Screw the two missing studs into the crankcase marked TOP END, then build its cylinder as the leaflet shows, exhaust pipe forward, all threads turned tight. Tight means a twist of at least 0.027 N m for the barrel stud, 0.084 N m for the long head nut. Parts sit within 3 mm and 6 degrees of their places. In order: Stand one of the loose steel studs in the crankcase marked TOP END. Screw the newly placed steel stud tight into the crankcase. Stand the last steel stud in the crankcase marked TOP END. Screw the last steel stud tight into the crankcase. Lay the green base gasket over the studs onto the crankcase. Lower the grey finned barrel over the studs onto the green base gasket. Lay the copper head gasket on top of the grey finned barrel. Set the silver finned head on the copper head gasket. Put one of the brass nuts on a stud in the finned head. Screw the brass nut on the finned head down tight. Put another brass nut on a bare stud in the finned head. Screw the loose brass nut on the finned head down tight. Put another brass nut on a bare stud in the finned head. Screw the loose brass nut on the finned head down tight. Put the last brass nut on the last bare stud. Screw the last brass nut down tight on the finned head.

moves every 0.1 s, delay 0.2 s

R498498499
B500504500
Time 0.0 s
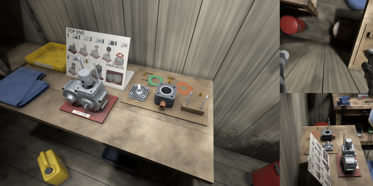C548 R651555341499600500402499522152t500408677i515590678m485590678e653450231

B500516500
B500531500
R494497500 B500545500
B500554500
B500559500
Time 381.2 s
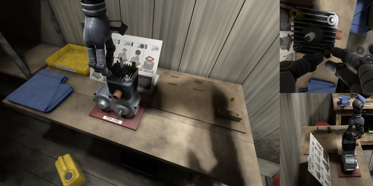C548 R469575348500600500484500401010t500481676i515520678m485509675e575460326

R500499496501447500500i500495500
R500499496501447501500t500505500i500495500m500496500
R500498497500448501500t500506500i500495500m500495500e498487487
R501499497500452500500t500506500i500499500
R500499497501464500500t500500499m500496500
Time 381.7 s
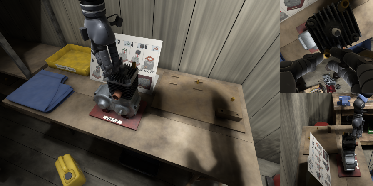C548 R470575347500600500571500430010t500482677i515516678m485514678e573453319

R499499498500485500500t500503499i500497499m500499500
R498499500500512500500t500508497i500491497m500496498
R497500501500534500500t500514494i500487495m500493496
R497500502500546500500t500512495i500488496m500493497e504514513
R497499502499551500500t500512494i500488495
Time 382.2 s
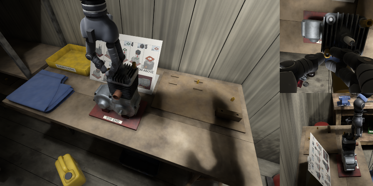C548 R470574346500600500594500465003t500486677i515516679m485509678e572449316

R498499502499552500500t500513494i500486494m500496498
R499499502500553499500e503515514
R499499502500553499500
R499499501500553499500e503513512
R500499502499553500500
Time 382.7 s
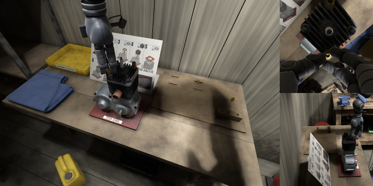C548 R469574348500600500532500405000t500488676i515515678m485502674e574457323

R501499502499554500500e504514511
R501499501500546499500t500507497i500492497
R500499499500534499500t500501500i500499500m500499500
R499499499500521500500t500498500i500501500m500501500
R499499499500509500500t500497500i500503500m500503500
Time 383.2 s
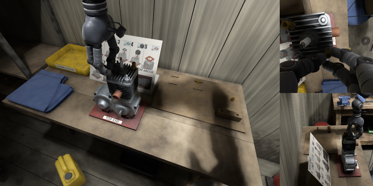C548 R470574349500600500444500417000t500489676i515515678m485502674e576463328

Rt500497499i500504499m500505500
Rt500494500i500506500m500510502
Rt500493500i500503500m500512503
Rt500495501i500501500m500511503
R498499499500490500500m500508503
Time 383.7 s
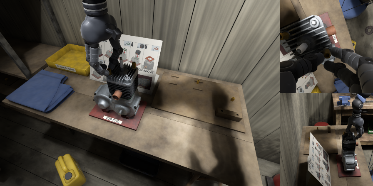C548 R470574349500600500429500429006t500484676i515519678m485507674e577465329

R497499498500474500500
R497499497500459500500i500499500m500503501e496489492
R497499496501451500500
R498499495501448500500
R498499495501448500500e496487489
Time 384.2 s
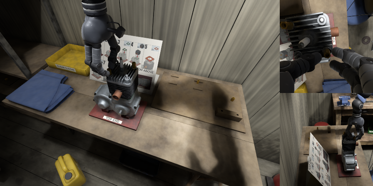C548 R470574349500600499456499410018t500479677i515520678m485518678e576463328

R499499497500448500500t500504500i500496500m500495500e496486488
R499499496500447500500t500505500i500495500
R500499496501448500500t500505500i500495500m500495500
R500499496501449501500t500505500i500494500m500494500e498487487
R501499497500449501500t500505500i500498500m500495500e498486486
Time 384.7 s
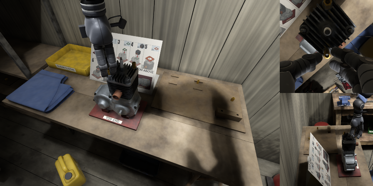C548 R470574347500600499547499412013t500481677i515517678m485516678e573455321

R501499498500457500500t500502500i500499499m500494500
R500499498501470500500i500497499m500499500
R499499499500493500500t500507497i500492497m500496498
R498499500500520500500t500512494i500488496m500493496
R497499501500539500500t500513494i500487496m500492496
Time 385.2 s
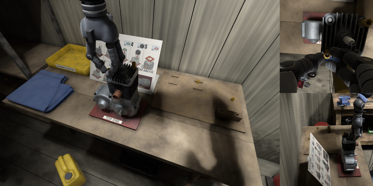C548 R471575346500600500596500472005t500485677i515516679m485509678e572448315

R497499501500548500500t500513494i500488495m500493497e504514514
R497499502499552500500t500514494i500486495m500495498
R497499502499553500500e503515514
R498499502500552500500
R499499502500553499500
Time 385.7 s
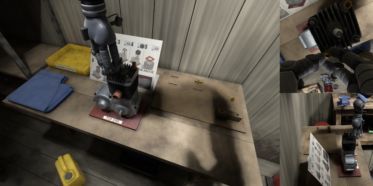C548 R470575347500600500560500420000t500488676i515514678m485502674e574454321

R499499502499553499500i500485494e504515512
R500499502499552500500
R501499501500552500500t500513494i500486494
R501499501500543499500t500506498i500493498m500499500e503511509
R500499500500530499500t500499500i500501500m500501500
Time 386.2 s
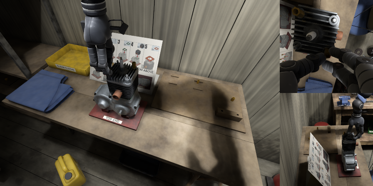C548 R470574349500600499471499404000t500488676i515514679m485501674e576461327

R498499499500507499500t500498500i500501500m500502500
R497499498500481500500t500497500i500503500m500503500
R497499497500461500500t500497499i500504499m500504500e497490493
R497499496501452500500t500493500i500506500m500511502
R497499496501448500500t500494500i500503499m500513502
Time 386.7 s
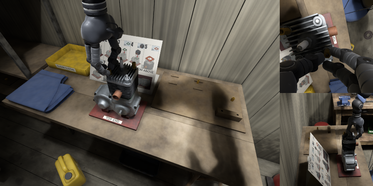C548 R470574349500600500442500418001t500485676i515516679m485503674e576464329

R498499495501447500500t500496501i500501500m500512503e497487489
R499499496500447500500t500504500i500494499m500500502e497486487
R500499496500448500500t500504500i500495500m500499502e497486487
R500499496501447500500t500505500i500495500m500497501e498487488
R500498497501448501500t500505500i500495500m500495500e498487488
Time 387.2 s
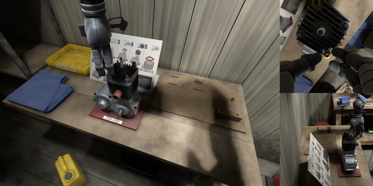C548 R469574348500600500529500404015t500480677i515519678m485516677e574457323

R501499497500449501500i500495500m500495500
R501499497500457500500t500500501i500499499m500494500
R500499498501469500500t500501500i500497499m500499500
R499499499500494500500t500508496i500494497m500496497
R498499500500520500500t500513494i500488496m500493496e502506506
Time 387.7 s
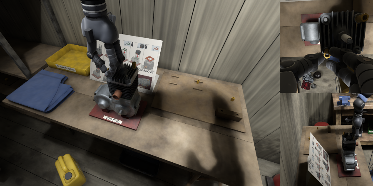C548 R470574346500600500593500463005t500484677i515515679m485510678e572450316

R497500501500539500500t500513494i500488495m500493496
R497499501500548500500t500510496i500490496m500496498e503513513
R497499502499552500500t500511495i500488495m500497499
R497499502499553500500t500513494i500487495m500497499e503515514
R498499502499553500500
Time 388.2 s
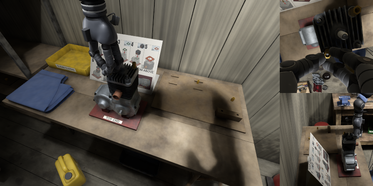C548 R470574347500600500574500433000t500487676i515514678m485503674e573452319

R499499502500553499500i500486495m500497499
R500499502500552499500e503515512
R500499502500552499500
R500499501500551500500t500512495e504514510
R500499501500544500500t500506498i500493498m500499500
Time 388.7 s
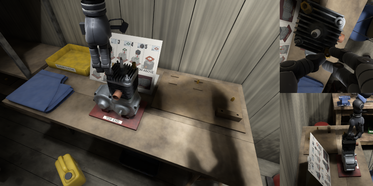C548 R470574348500600500489500401000t500488676i515514678m485501674e575460326

R500499500499531500500t500499500i500501500m500501500e501503502
R499499499499517500500t500498500i500502500m500502500
Rt500497500i500503500m500503500e499496498
Rt500497499i500504499m500505500
Rt500494500i500505500m500511502
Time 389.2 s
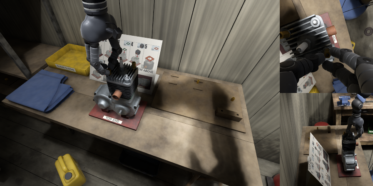C548 R470574349500600499430499428001t500486676i515515679m485502674e577463328

R499500499501500500500t500493500i500503500m500513503
R499499500501499500500t500495501i500501500m500511503
R498499499500487500500t500499501m500508502
R497499498500471500500t500501500
R497499496500457500500t500501500e495489491
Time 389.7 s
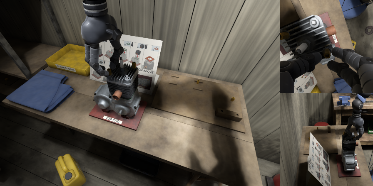C548 R470575349500600500430500429016t500478676i515520678m485515677e576463328

R497499496501450500500
R497499496501449500500
R498499496501447500500e495487489
R499499496501448500500t500505500i500495500m500496500e495486487
R499498496501447500500e496486487
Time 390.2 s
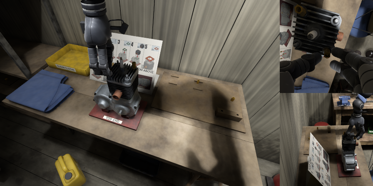C548 R469574348500600500496500400017t500479677i515520678m485519678e574457323

R500499496500448500500t500505500i500495500m500496500e497487487
R501499496500447500500t500505500i500495500m500496500e497486487
R501499497501449500500t500505500i500499500m500496500e497487487
R501499498501459500500t500500499m500496500
R500499498500475500500t500499499m500496500
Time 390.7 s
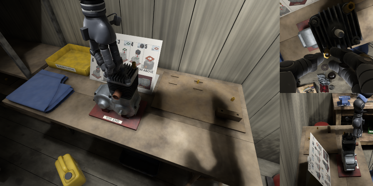C548 R470574347500600500579499438008t500484677i515516679m485515678e571449316

R499499499500501500500m500496500
R497499501500526500500m500496500e504508508
R496499502499543500500t500506498i500493497m500497498
R496499502499550500500t500514494i500487494m500491495e505514515
R497500501500553500500t500522490i500481492m500486493e505514515
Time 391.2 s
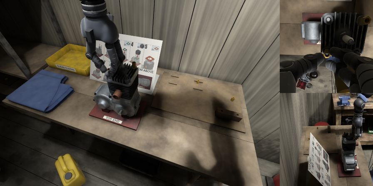C548 R470574347500600500591500458006t500484676i515516679m485509678e571448314

R497500501500553500500t500520490i500480492m500487494
R498499501500553499500i500480492
R499499502499553499500t500519491e504515513
R499499502499552500500
R500499501500552500500
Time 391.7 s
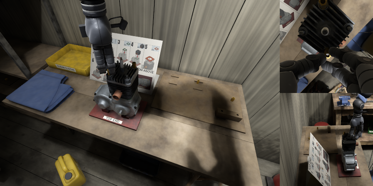C548 R470575348500600500521500402000t500489675i515514678m485500673e574455322

R500499501500550499500t500514493i500485494m500495497e504514512
R500499500500540499500t500505498i500495498m500498499
R499499499500523500500t500499500i500501500m500501500
R498499498500496500500t500498500i500502500m500502500
R497500497500472500500t500497500i500503500m500504500e496492494
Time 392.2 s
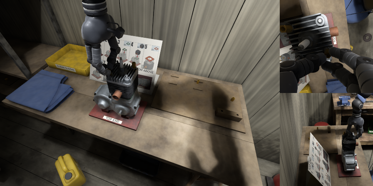C548 R470574349500600500438500421000t500488675i515514678m485500674e576462327

R497499496500456500500t500496499i500504499m500505500
R497499496501450500500t500493500i500505499m500513502
R498499496501448500500t500493501i500502500m500514504e495487489
R498499496501448500500t500495501m500512503e495486487
R499499496501447500500t500502501i500496501m500501503e496486487
